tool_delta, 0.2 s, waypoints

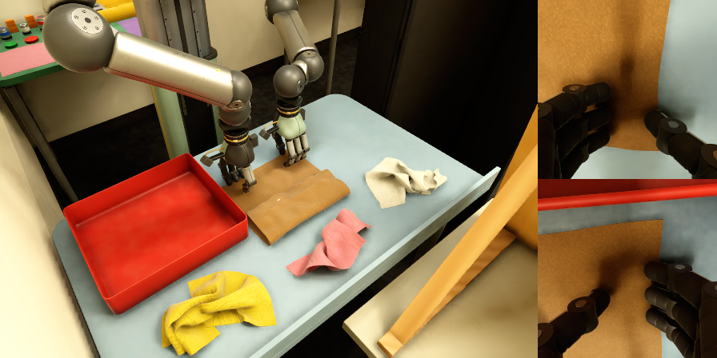R -86 695 690, 0 100 0, -60 0 80, 29, tips 0 -24 145, 23 23 147, 0 22 147, -23 23 146. L 42 695 798, 0 100 0, -60 1 80, 28, tips 0 24 145, 23 -23 146, 0 -22 147, -23 -22 146. Base. Camera 714, -1 70 71, 100 2 0

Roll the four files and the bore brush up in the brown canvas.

R500500502500500500493t500505500i500495500m500495500r500495500 L500499502500500500493t500496500i500504500m500505500r500504500 B500500500
